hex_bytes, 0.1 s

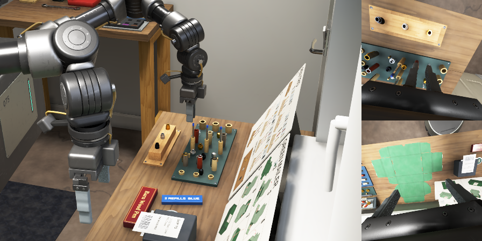R -150 639 836, 0 100 0, 14 0 99, 110. L 38 925 1629, -1 100 -1, 26 1 97, 19. Base. Camera 1022, 0 50 87, 100 -1 0

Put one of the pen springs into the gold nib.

8008008008008008000007B7870881800800800D8F800800800
